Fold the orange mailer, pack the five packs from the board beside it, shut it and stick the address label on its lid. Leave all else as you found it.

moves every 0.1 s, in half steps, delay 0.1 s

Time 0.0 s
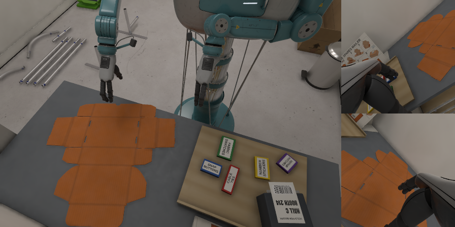C557 R441645375500600499475499403096t515488623i521606624m504606625e451576468 L523638363500600500524500597096t515512623i521394624m504394625e602595396

hold
Le501498487
Le504494466
Le503490452
Le501490454
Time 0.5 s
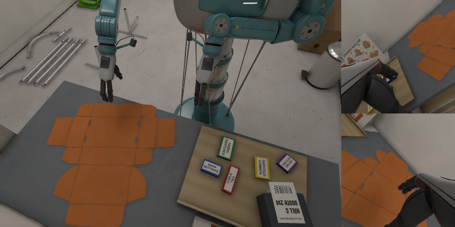C557 R441645375500600499475499403096t515488623i521606624m504606625e451576468 L523638364500600500524500597096t515512623i521394624m504394625e603594393

hold
hold
hold
hold
B499497499
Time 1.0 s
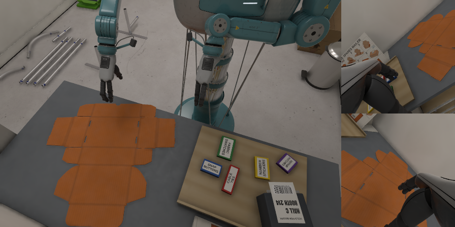C557 R441645375500600499475499403096t515488623i521606624m504606625e451576468 L523638364500600500524500597096t515512623i521394624m504394625e603593387

B497489497
B494478495
B490466492
B487456489
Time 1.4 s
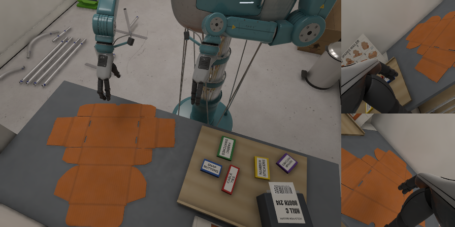C557 R436645378500600500474500403096t515488623i521606624m504606625e447576471 L519638366500600500525500597096t515512623i521394624m504394625e598593389

B485449487
B484444486
B483440486
B483440485
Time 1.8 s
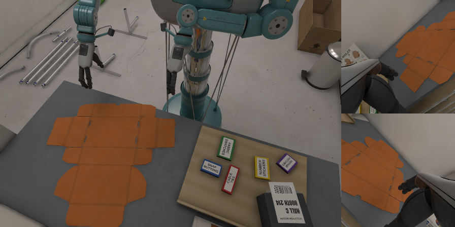C557 R414645394500600499471499404096t515488623i521606624m504606625e429576487 L496638379500600500529500596096t515512623i521394624m504394625e577593399

B483442485
B485447487
B487453489
B489462490
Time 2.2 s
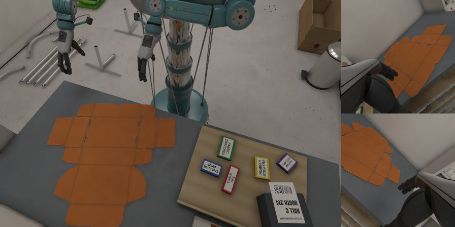C557 R387645417500600499466499406096t515488623i521606624m504606625e404576510 L468638398500600500533500594096t515512623i521394624m504394625e548593415

B492472493
B495483496
hold
hold
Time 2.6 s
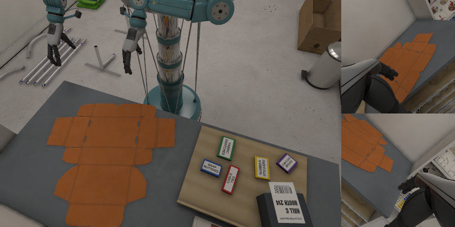C557 R377645426500600499464499407096t515488623i521606624m504606625e398576516 L458638405500600500535500594096t515512623i521394624m504394625e540593419

hold
hold
hold
hold
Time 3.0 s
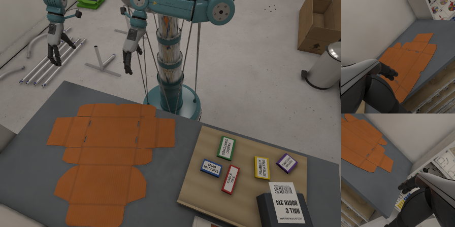C557 R378645425500600499464499407096t515488623i521606624m504606625e398576516 L458638404500600500535500594096t515512623i521394624m504394625e540593419

hold
hold
R500498500 L500498500
Re497506503 Le500510498
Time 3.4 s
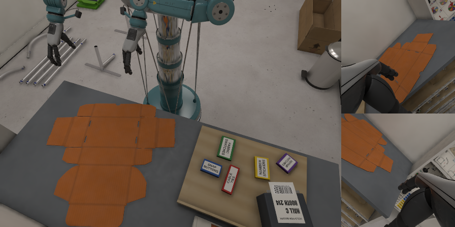C557 R377645425500600499464499407096t515488623i521606624m504606625e398576516 L458638404500600500535500594096t515512623i521394624m504394625e540593419

R500500500e495512505 L500500500e497518497
R500502500e495512505 L500502500e497520497
hold
hold
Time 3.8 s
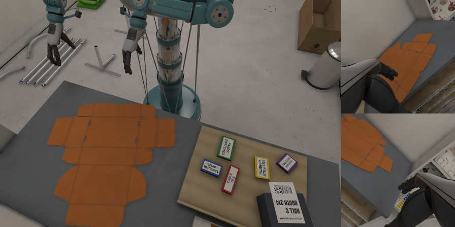C557 R377645425500600499464499407096t515488623i521606624m504606625e397578517 L458638404500600500535500594096t515512623i521394624m504394625e540596419

hold
hold
R504486464500496500500 L511488470500496500500
R507470426502492500500 L523476441502492500500
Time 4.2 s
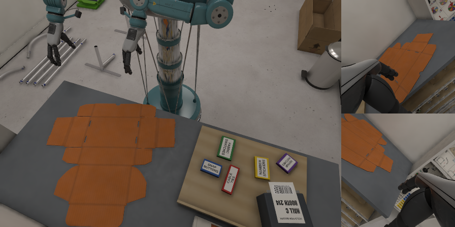C557 R377645425500600500465500406096t515488623i521606624m504606625e397577517 L458638404500600500535500594096t515512623i521394624m504394625e540596419

R507462410502490500500 L527470425502490500500
R507464410502490500500 L527472425502490500500
R507462412502490500500 L526470428502490500500
R507462412502490500500 L526470430502490500500
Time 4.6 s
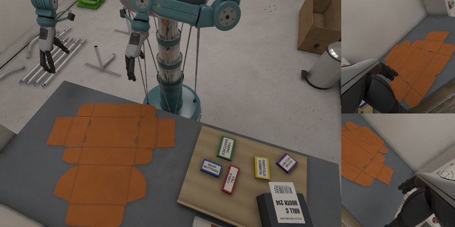C557 R379637406500600501471501404096t515488623i521606624m504606625e392581503 L464632389500600502528499596096t515512623i521394624m504394625e543595413

R509462411502490500500 L526470428500490500500e513486462
R509464411502490500500 L526472428500492500500
R507464412500490500500 L526472428502492500500
R507462412500490500500 L526470430502490500500
